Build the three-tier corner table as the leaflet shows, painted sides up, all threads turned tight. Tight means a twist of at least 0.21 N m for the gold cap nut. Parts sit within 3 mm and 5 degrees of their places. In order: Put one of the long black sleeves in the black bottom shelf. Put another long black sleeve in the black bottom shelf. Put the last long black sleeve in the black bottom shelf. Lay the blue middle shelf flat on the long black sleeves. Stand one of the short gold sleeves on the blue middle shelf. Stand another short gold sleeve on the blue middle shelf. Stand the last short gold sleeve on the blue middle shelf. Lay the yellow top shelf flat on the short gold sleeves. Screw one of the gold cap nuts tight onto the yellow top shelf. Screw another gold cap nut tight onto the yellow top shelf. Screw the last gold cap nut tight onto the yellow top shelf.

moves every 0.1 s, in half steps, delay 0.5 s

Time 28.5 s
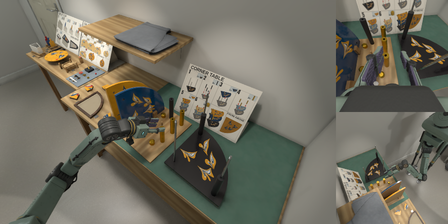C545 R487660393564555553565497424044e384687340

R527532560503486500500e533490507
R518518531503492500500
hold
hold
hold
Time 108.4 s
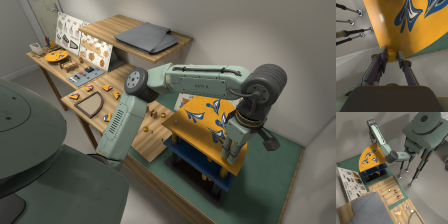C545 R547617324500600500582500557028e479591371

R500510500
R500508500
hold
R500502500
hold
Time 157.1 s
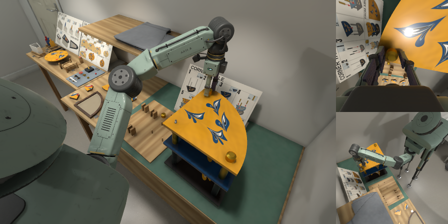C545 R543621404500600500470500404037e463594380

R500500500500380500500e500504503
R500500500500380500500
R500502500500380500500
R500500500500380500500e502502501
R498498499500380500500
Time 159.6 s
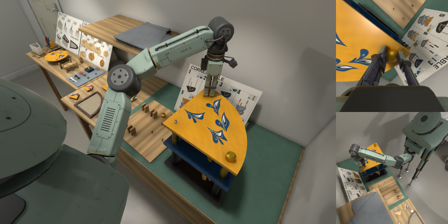C545 R543621404500600500529500596028e463595380

R498500499499624502500
R498500499500626500500e503508503
R497500497500626500500e499502502
R496500499500624500500e499498502
R497500500499624502500e500500500
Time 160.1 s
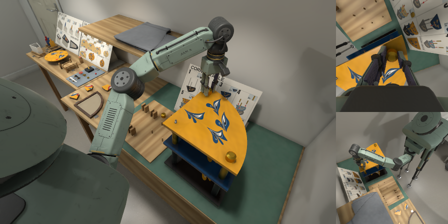C545 R543621404500600500598500518028e464599383

R497500500499626502500e498500499
R497500500500624500500e500500500
R497500500500622500500e500500500
R497500500500624500500e500500500
R497500500500624500500e500498500
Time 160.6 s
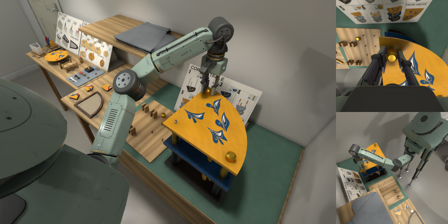C545 R543621404500600500559500419028e465600383

R497500500500622500500e500498500
R497500500500624500500e500500500
R499500502500624500500e500500500
R499500502500624500500e499500502
R499500502500622500500e499500502
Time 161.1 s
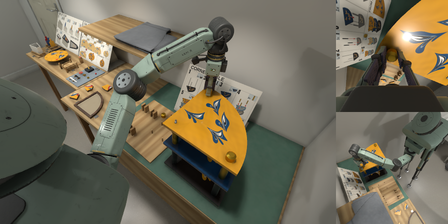C545 R543621404500600500454500411028e465600383

R499500502500624500500e498500499
R499500502500626500500e498500499
R500500500500622500500e500500500
R500500500500614500510e499500502
R500500500500568500509
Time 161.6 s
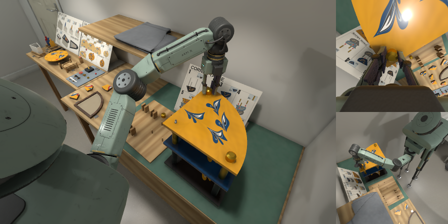C545 R543621404500600500400500502028e465600383

R500500500500510500500
R500500500500448500500e497492495
R500500500500404500500
R500500500500386500500e494484492
R500500500500380500500
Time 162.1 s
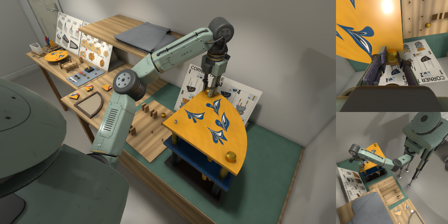C545 R543621404500600500452500588030e465600383

R500500500500380500500e493480489
R500500500500380500500
R500498500500382500500e495480488
R500500500500382500500e498494496
R500500500500384500500
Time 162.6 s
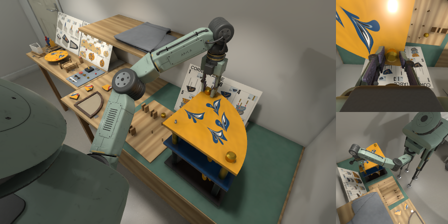C545 R543621404500600500409500541037e464598382

R500500500500382500500
R499498502500380500500e499502502
R500500500500380500500
R500502500500382500500e500504503
R500500500502380501500
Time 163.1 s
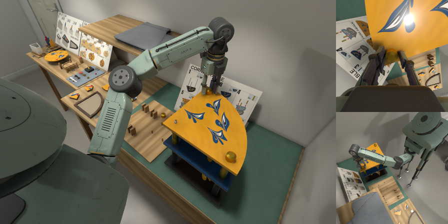C545 R543621404500600500420499440037e463595380

R500500500500382500500
R500500500500380500500e500502503
R500500500500382500500
R500500500500380500500
R500500500500382500500e500500500
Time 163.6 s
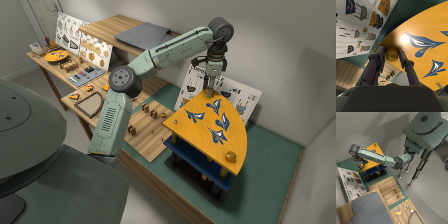C545 R543621404500600500513500401037e463595380

R500500500500382500500
R500500500500382500500e500504503
R500500500500380500500
R500500500500382500500
R500500500500382500500e500500500
